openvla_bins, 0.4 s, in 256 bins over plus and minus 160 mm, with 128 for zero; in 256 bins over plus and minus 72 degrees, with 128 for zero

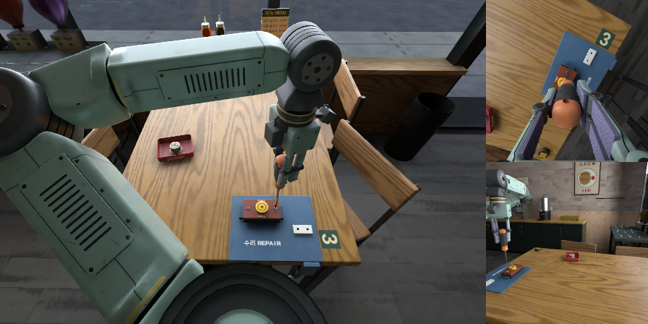R 87 16 495, 0 64 77, 39 70 -59, 30. Base. Head 0 50. Camera 596, 0 -64 -77

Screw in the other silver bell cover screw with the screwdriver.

128 129 127 128 71 60 46 128 128 128 128 128
